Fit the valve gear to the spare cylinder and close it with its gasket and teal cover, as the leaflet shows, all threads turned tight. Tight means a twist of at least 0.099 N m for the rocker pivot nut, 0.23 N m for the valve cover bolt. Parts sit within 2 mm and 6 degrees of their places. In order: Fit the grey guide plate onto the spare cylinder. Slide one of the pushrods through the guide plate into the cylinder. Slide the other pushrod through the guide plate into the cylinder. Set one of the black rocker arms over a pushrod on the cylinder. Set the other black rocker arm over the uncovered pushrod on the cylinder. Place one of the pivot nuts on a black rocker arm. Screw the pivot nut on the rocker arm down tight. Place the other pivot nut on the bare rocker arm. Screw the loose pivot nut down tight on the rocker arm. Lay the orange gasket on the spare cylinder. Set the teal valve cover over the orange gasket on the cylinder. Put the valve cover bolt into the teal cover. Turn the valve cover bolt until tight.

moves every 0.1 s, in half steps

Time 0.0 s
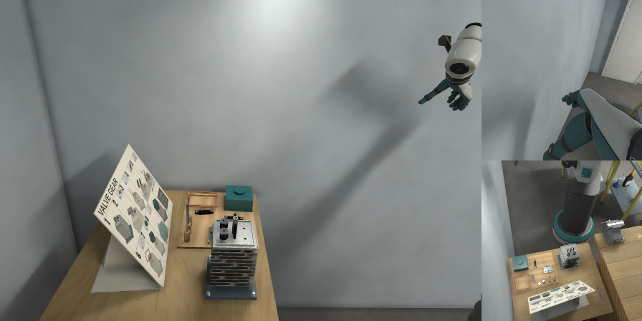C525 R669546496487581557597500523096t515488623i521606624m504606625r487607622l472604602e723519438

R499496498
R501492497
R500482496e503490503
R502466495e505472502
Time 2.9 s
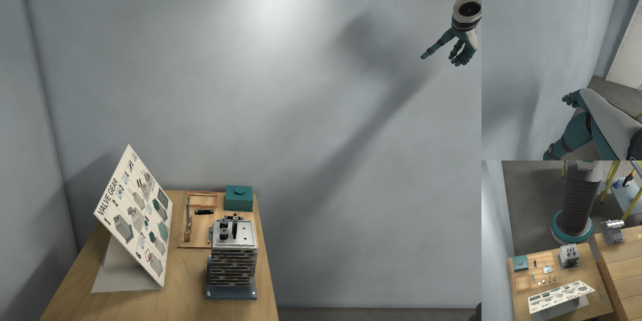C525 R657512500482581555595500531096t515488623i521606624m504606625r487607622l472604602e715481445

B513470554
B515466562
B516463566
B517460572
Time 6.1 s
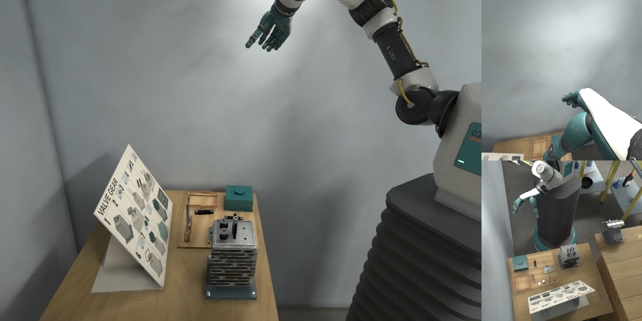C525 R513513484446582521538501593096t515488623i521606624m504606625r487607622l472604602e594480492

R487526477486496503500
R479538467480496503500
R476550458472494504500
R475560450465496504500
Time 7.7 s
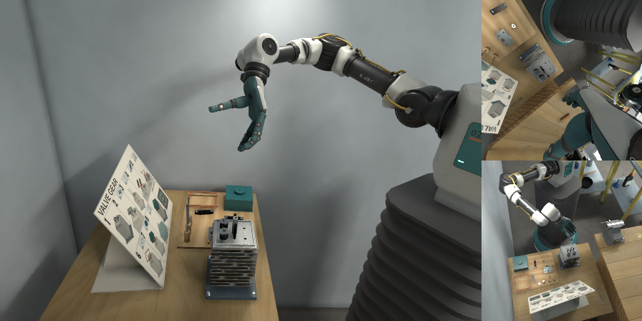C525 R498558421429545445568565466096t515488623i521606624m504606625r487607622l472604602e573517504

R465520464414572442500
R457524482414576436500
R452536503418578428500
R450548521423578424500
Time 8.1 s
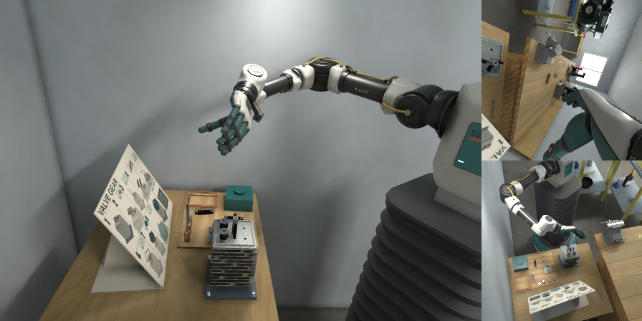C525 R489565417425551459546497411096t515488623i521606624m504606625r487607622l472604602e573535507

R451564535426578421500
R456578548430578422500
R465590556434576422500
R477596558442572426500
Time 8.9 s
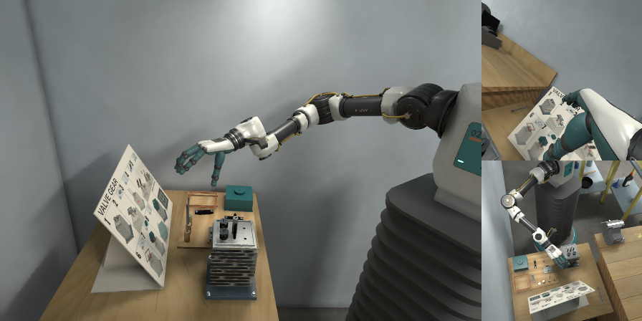C525 R480604438464585462421450464096t515488623i521606624m504606625r487607622l472604602e582564509

R525574527482540453500
R529564519486534458500
R530556512490528463500
R533548507494522466500
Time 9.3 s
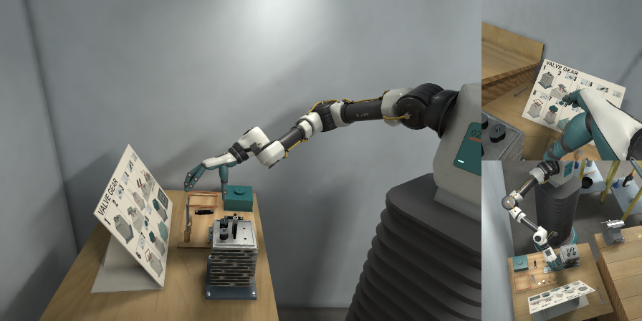C525 R486619443481589459403476492096t515488623i521606624m504606625r487607622l472604602e585570509

R533538503496516472500
R530530500497512475500
R525524499499510481500
R521516499499506485500
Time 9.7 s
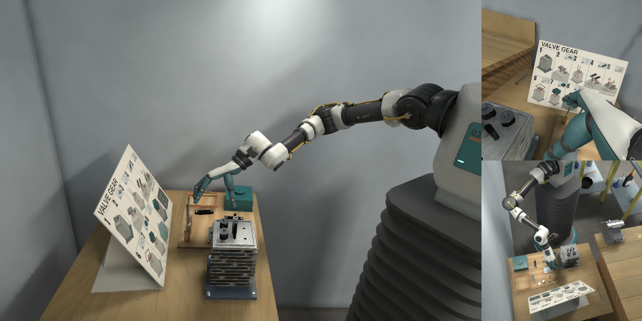C525 R492627443494591458400494502096t515488623i521606624m504606625r487607622l472604602e586572508

R516510498500504489500
R510504498500502494500
hold
hold
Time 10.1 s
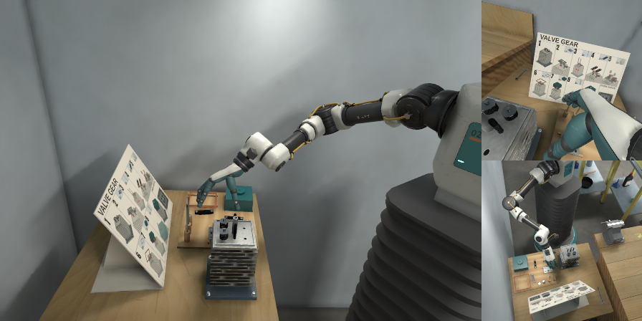C525 R495629443498591458400500504096t515488623i521606624m504606625r487607622l472604602e586572509

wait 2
R503496497
R503494497
hold
R501496497
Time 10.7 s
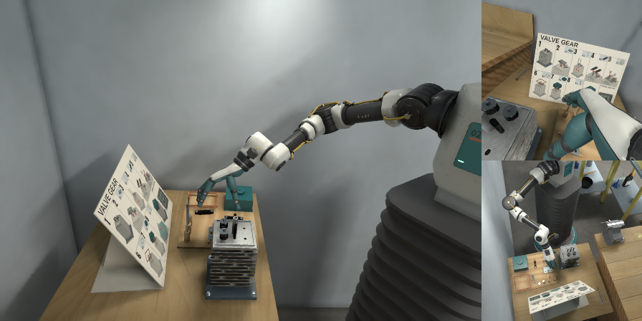C525 R495629443498591458400500504096t515488623i521606624m504606625r487607622l472604602e586571509

hold
hold
Rm500499500
Ri498500500m500488501r500494501l500499501
Ri496500500m500457488r500467498l502482507
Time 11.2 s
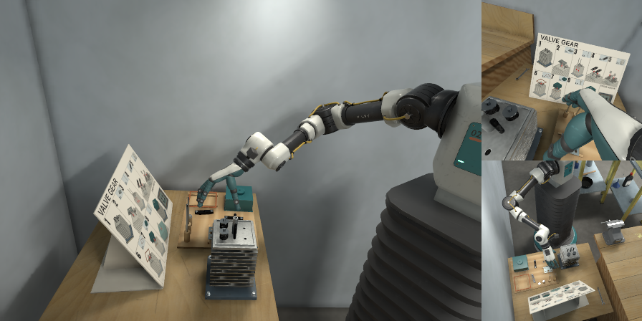C525 R495629443498591458400500504096t515488623i521606624m504603626r488605622l472604602e586572509

Ri495500500m501442464r502439474l505451500
Rm502458455r502446453l507438474
Ri498500500m502482466r504471452l505458454
Rm501496486r502495473l504485462
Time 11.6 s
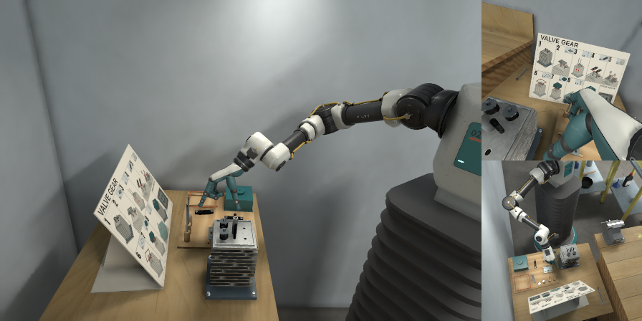C525 R495629443498591458400500504072t515488623i516604624m506545582r490541578l478539580e586572509

Rm500498493r500499489l500501482
Rr500500495l500501494
R504514509t500510501i500490501m500500497l500501496
R508548533500502500500t500512501i500489501
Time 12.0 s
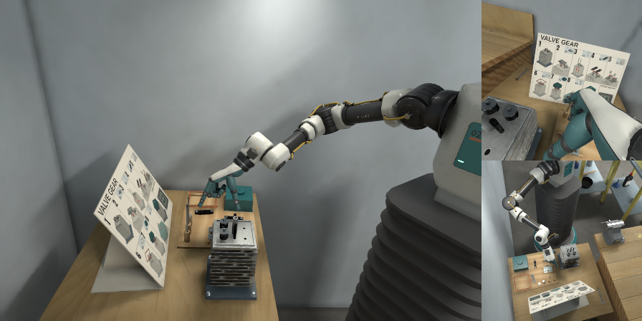C525 R495630444498591458400500504068t515490624i515602625m506544575r490540567l478539561e587572509

R514576555t500514501i500486501
R515586563499504498500t500512500i500487500
R515586563t500513500i500487500
R514586561502504499500t500512500i500488500
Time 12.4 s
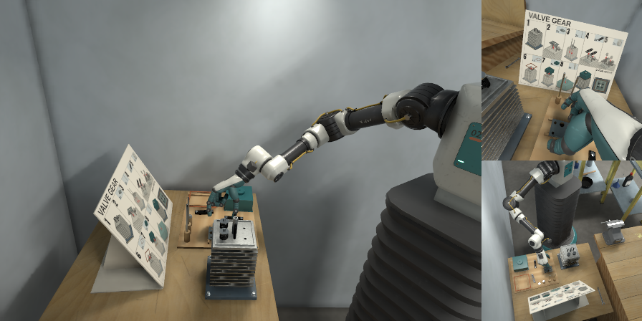C525 R497647456498590457400501506041t515508624i515584625m506544575r490540566l478539560e593579508

R513568546t500512500i500488500
R508534522t500510500i500488500
Rt500509500i500488500
R499496498t500509500i500489500
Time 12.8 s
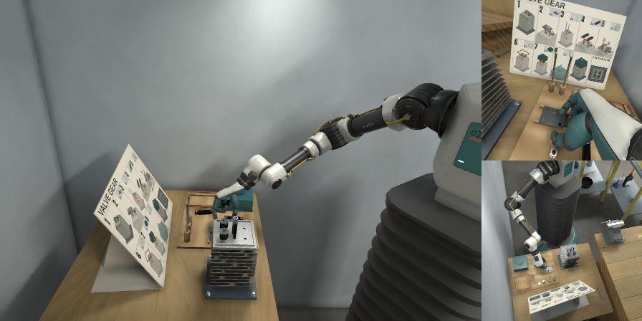C525 R499657463497591458400501507020t515521624i516569625m506544574r490540566l478539560e596585507

Rt500510500i500495500
Rt500503499i500495499
Rt502522493i504477492m500500498r500500498l501500498
Rt501507498i501493498m500500499r500500499l501500500
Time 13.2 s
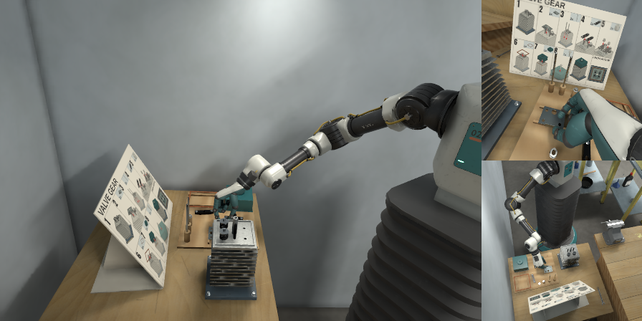C525 R498657463497591458400501507003t516532623i517557624m506544574r490540566l479539559e596585506

Rt502521493i502483492m500500498r500500498l500500498
R502502495t499493502i497509503m500500501r500500501l500500501
R502516489t499492503i498511504
R503526484499500503500
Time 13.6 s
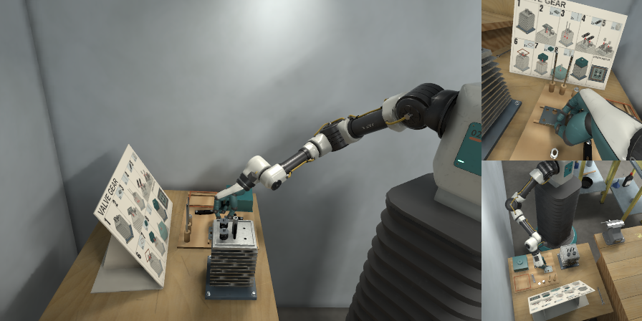C525 R499659462497591458400501507000t515535623i516557624m506544574r490540565l479539559e597587505

R503524484
R502518489500500500500
R500514489
R501510491i500501500
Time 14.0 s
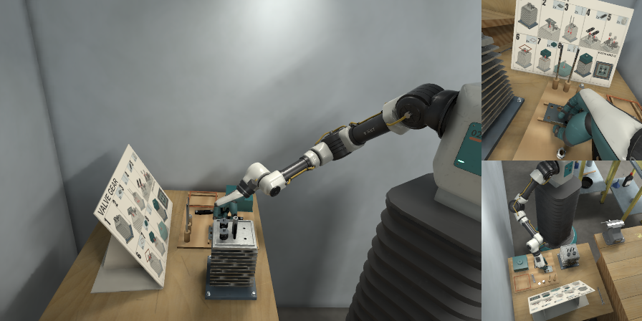C525 R499664459497590458400500507006t515531624i515561625m506544574r490540566l479539559e598593500

hold
hold
Rt500504500i500496500
Rt500505500
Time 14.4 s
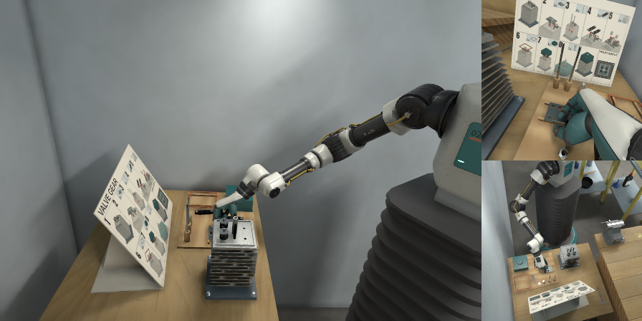C525 R499664459497590458400500507003t515533624i516560625m506544574r490540566l479539559e598594499

Ri501495500
Rt500504500i501495500
Rt500504500i501495500
Rt499504500i500495500
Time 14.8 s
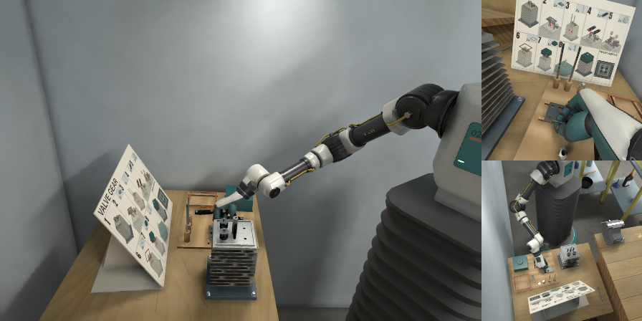C525 R499664459497591458400500507000t515538624i517554626m506544574r490540566l479539559e598594499

Rt500504500i500496500
Rt500503499i500496498
Rt501511496i502488495m500500498r500500498l500500498
Rt502519492i503482491m500500497r500500497
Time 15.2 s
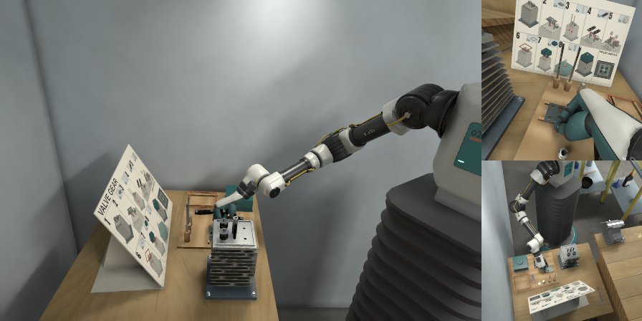C525 R499664459497591458400500507000t515538625i517550625m506544573r490540565l479539558e598594499

Rt503523490i504483491m500500497r500500497l501500497
R501496497t503525490i503481491m500500497r500500497
R500480496t503522491i502478490m500500497r500500497l501501498
R499460492m500500497r500500497l500500498
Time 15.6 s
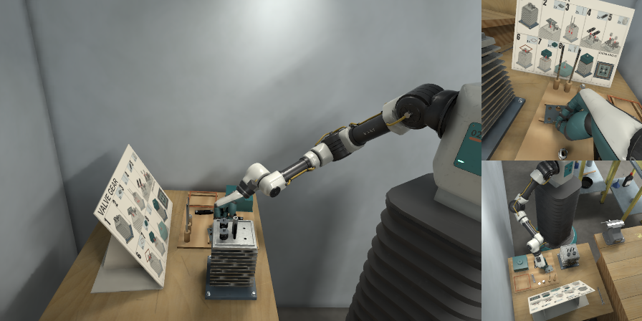C525 R499662459497590458400500507000t514542624i517552626m506544569r490540561l479540555e598593500

R497438480
R492420467499498498500t505520492i504476489m500500497r500501497l500500498
R491410459
R489408455499498498500m500500497r500501498l500501498
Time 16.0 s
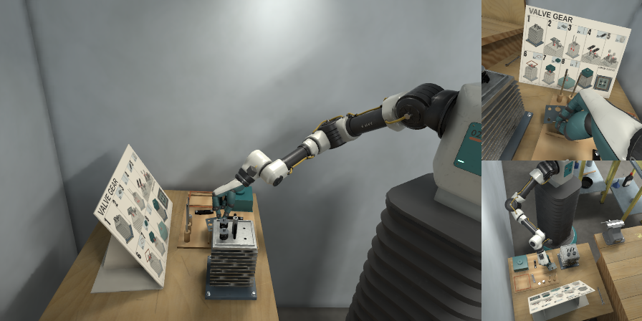C525 R497646452498590457400501506000t514541624i517552626m506544566r490541558l479540553e594584506

R489406453499498496500
R489404453499498496500t505522491i504478490m500501498r499501498l500501498
R491406452499498498500
R490412450499498498500
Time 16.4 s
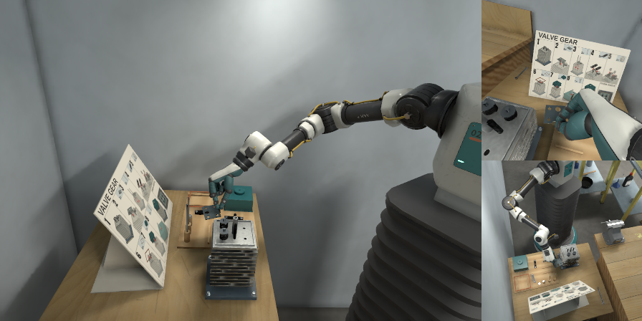C525 R495627442500590457400503505000t514541624i517552626m506545564r490542556l478541551e586571509

R490428444499498498500m500500499r500502499
R489446436499496498500
R493462424499496498500
R497468407501496497500
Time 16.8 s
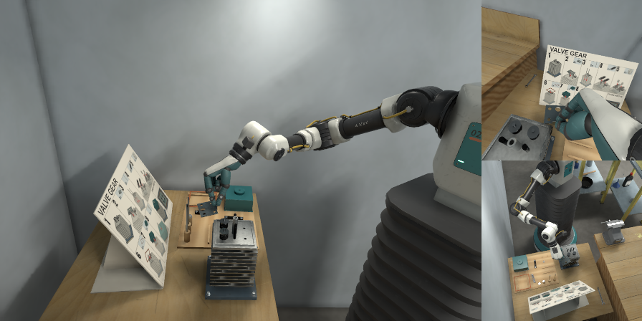C525 R493616428503590456400504503000t514541624i517552626m506545563r490543556l478541551e582584498

R512470406
R532466413
R554464439501502502500
R575464467501504504500
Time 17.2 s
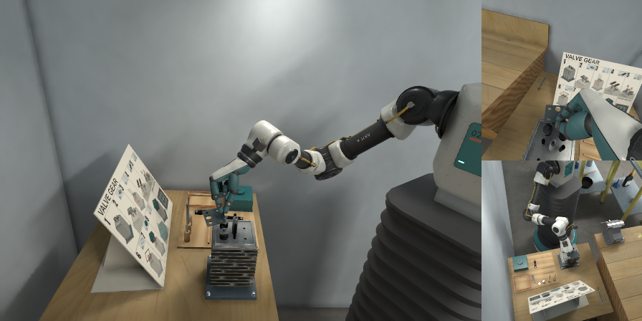C525 R501610412502590457400504503000t514541624i517552626m506545563r490543556l478541551e582601477

R590476494502504506500t506522491
R595496514501506508500
R575508517
R539504507499502503500
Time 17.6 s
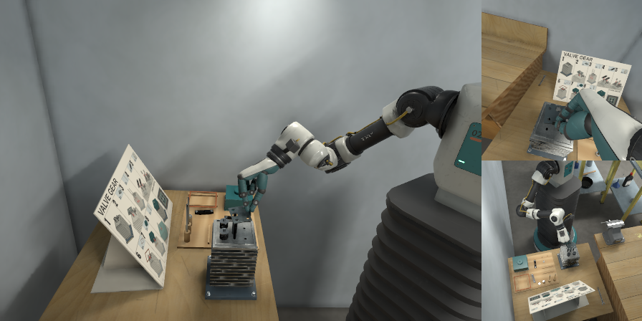C525 R517609415497591458400500507000t514541624i517552626m506545563r490543556l478541551e592600488

hold
hold
hold
hold
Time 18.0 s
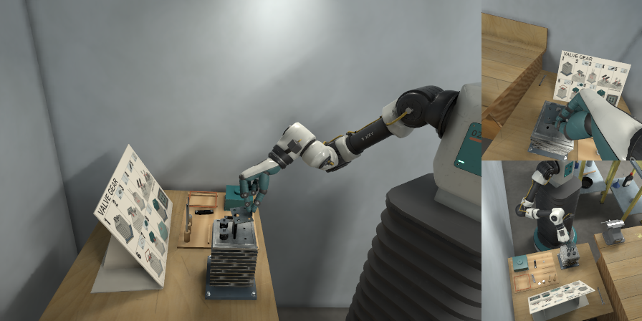C525 R517609415496590457400500507000t514541624i517552626m506545563r490543556l478541551e592600489

hold
R501498497500504500500
R503500497501506502500
R502502495499508503500
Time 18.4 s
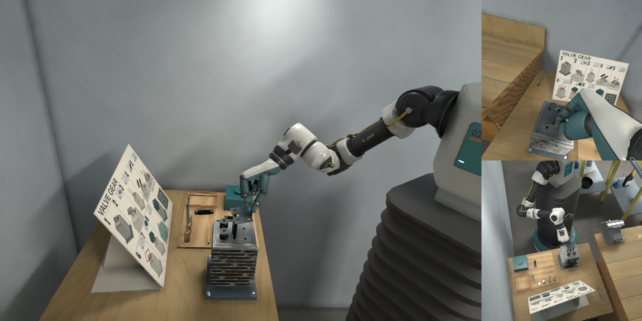C525 R517610415495590458401499510000t514541624i517552626m506545563r490543556l478541551e593602487

R502502495500508504500t507522491
R503502497500508504500
R503502497500508504500
R503502497499510503500
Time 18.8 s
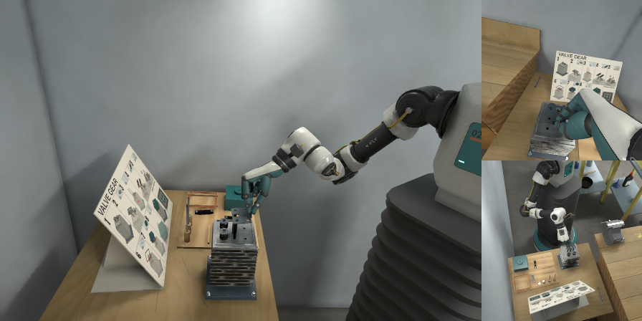C525 R517611415490590457401496516000t515541624i517552626m506545563r490543556l478541551e597607482

R503500497499510503500
R502500495500508504500
R502502495500508504500
R501502497499508503500
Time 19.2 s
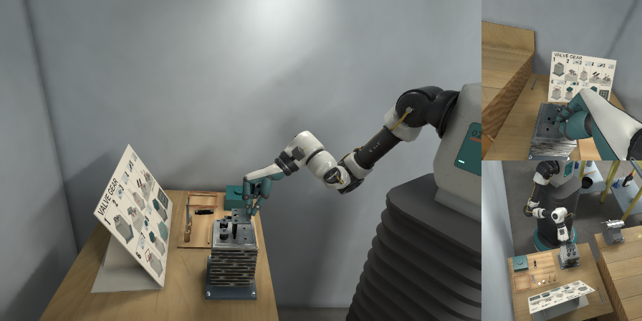C525 R517611414485589457403494523000t515541624i517552626m506545563r490543556l478541551e601612475

R501502497499508503500
R503502497501506502500
R503502497501504502500
R501502497
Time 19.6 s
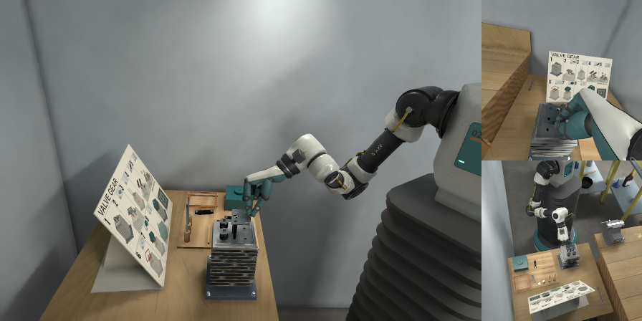C525 R517612414482589458404493526000t515541624i517552626m506545563r490543556l478541551e604615471

R501506497
R501506497
R501506497
R501506497
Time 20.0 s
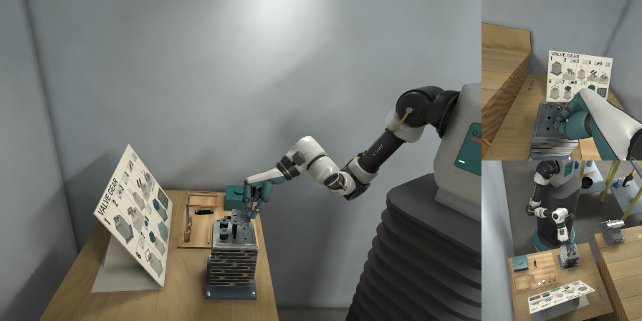C525 R518614414482589457404493526000t515540624i517552626m506545563r490543556l478541551e605615471

R501508497
R499510498
R499510498
R499510498
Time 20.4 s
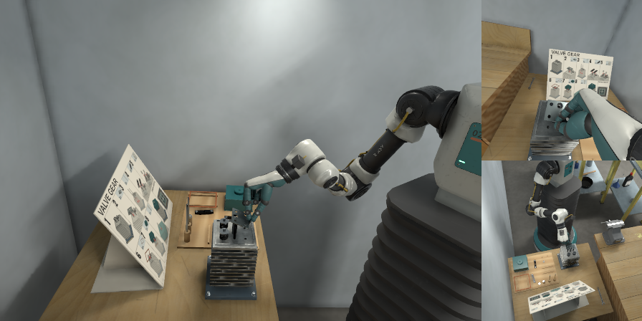C525 R518616414482589458404493526000t515539625i517551625m506545563r490543556l478541551e606615471

R499510498
R499512498
R500512496
R500510496t508525490i503481492
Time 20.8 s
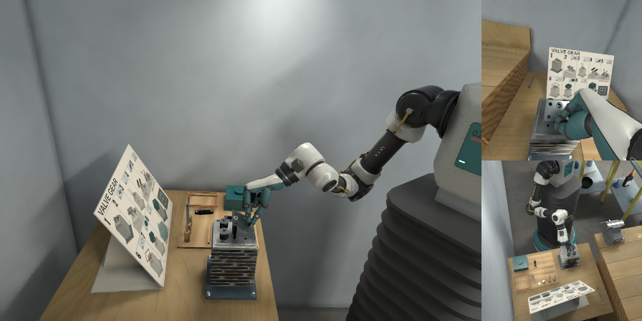C525 R518619414482589458404493526000t514539625i517550625m506545563r490543556l478541551e608616471

R500510496
R499512498
R501510497
R501510497
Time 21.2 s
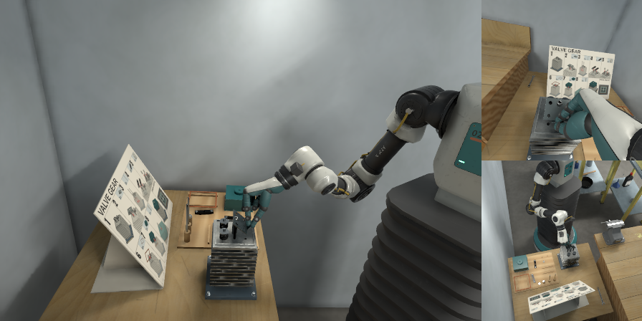C525 R517621414482589457404493526000t514538625i518549625m506545563r490543556l478541551e609616470

R501510497
R501510497t509526489
R501510497500500500500
R501512497
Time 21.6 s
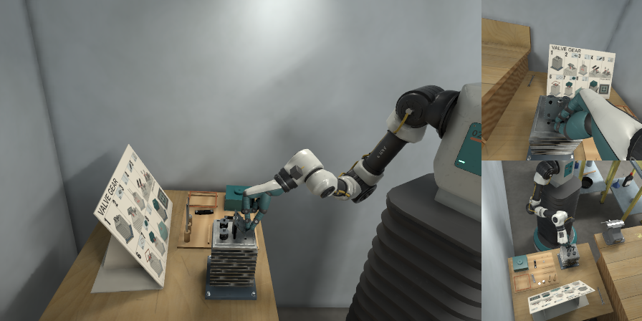C525 R517623414481588457404492526000t515539625i518549625m506545563r490543556l478541551e611617470

R501498497500500500500
Rt500502500i499503501m500500502r500499502l501500502
Rm500499506r500498505l501499504
Rt501507499i500497499m500499507r500498507l501498505
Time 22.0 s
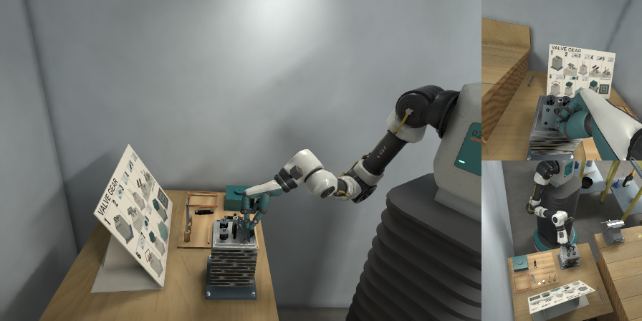C525 R517623414481588457404492526000t514540625i517551626m506544567r490541559l479540554e611617470

Rt503522492i503481492m500499503r500499503l500499502
Rt503519493i503482493m500500499r500501499l500500499
Rt503512496i502489496m500500497r500501498
Rt503501499i500501500m500501500r499500500l501500500
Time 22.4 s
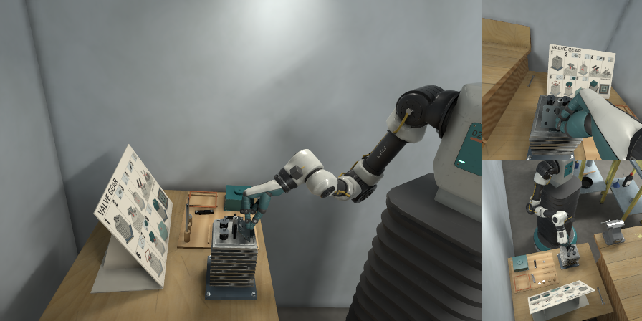C525 R517623414481588457404492526000t512541625i517549625m506544567r490542560l478540554e611617470

Ri500502500m500500503r500499503l501500503
Rt502502499m500500505r500499504l500499504
Rm500499505r500499504
R503492497l500500502
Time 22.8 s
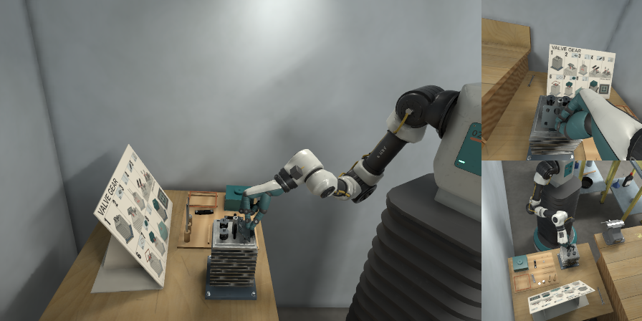C525 R517623414481588457404492526000t513539625i517550625m506543572r490540564l478539558e611617470

R503488497i500502500m500500502r500500502
R501490497t501503499l501500501
hold
hold
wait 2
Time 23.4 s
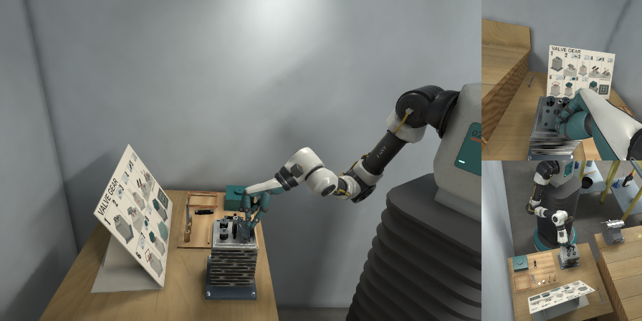C525 R517621414481588457404492526000t513539625i517550625m506543574r490540566l479539559e610617470

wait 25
Ri500503501
hold
Rt501504499i500501500
Rt502508498i501495498m500500498r500500498l500500499
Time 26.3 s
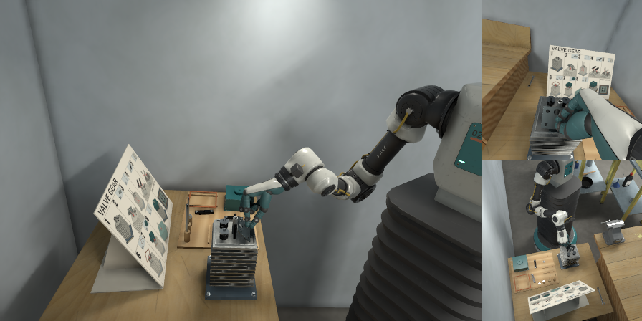C525 R517621414481588457404492526000t513540624i518551625m506543574r490540566l479539559e610617470

R504498499501500504500t502514495i502489495m500500497r500500497l500500497
R511500496502498516500t501502499i500502500m500500497r500500497
R519502495502496529500t501501499i499504501m500500499r500500499
R524504495503496535500i499504501m500500501r500500501l500500501
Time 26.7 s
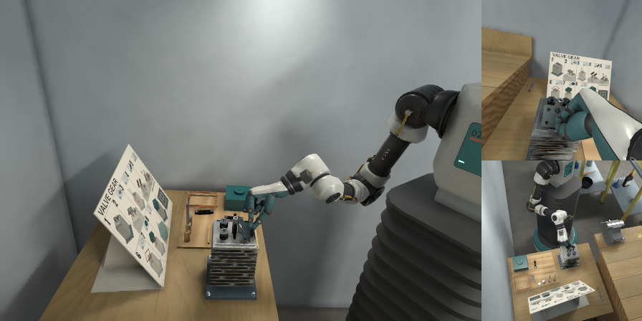C525 R519622414470586458406478525000t513539624i518550625m506544571r490540563l479539556e617618469

R522506496503496535500
R519510495503494535500t502499500i500506501m500500502r500500502l500500502
R515512494501494532500t501495500i499511501m500500502r500500502
R509508495500496517500t501492500i499513501m500500502r500500502l500500502
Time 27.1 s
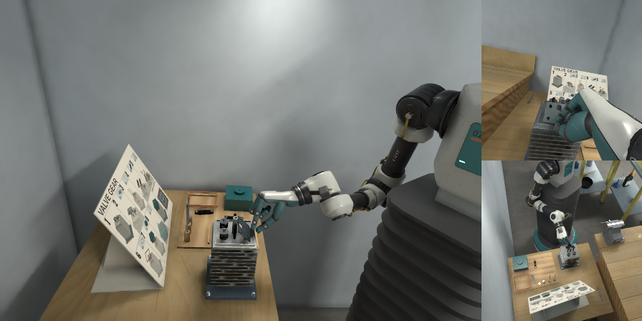C525 R523624414452577458412457521000t514536624i518556626m506543573r490540565l478539559e632618469

Rt501494500i499509500
Rt501497500i499504500
hold
Rt500501500l501500500
Rt500501500i499499499
Rt500504500i499496499
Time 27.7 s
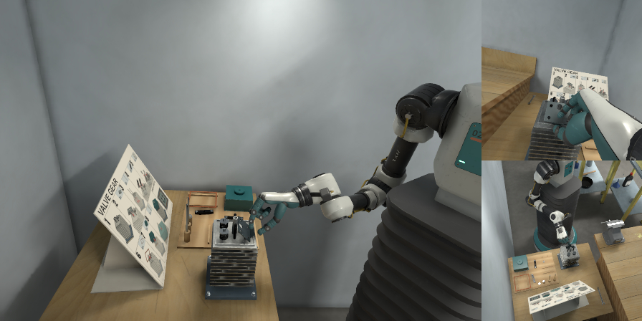C525 R522624413452577457412456521005t514532624i516561626m506544574r490540566l479539560e634618469

R499498498
R499500496t500501500i500499500
R497502497t501506498i501493498m500500499r500500499l500500499
R499502496t501500500i500501500m500500501r499500500l500500499
